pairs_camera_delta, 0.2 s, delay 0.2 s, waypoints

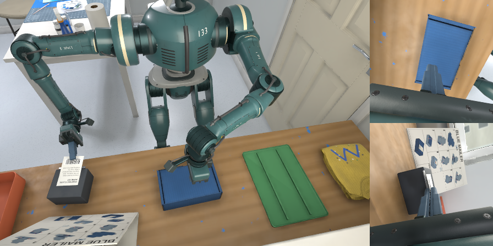R -431 133 847, 32 80 -51, 1 -54 -84, 0. L 26 177 714, -8 64 76, -21 -76 62, 0. Base. Camera 1576, 0 -62 -79

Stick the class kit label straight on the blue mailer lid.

R: position x=+60 y=-33 z=-25 rotation rx=+0.4 ry=-0.2 rz=+0.2 grip=+1 | L: position x=+1 y=-1 z=+1 rotation rx=-0.1 ry=+0.1 rz=+0.1 grip=+1 | base forward=+0 left=+1 turn_left=+0.0
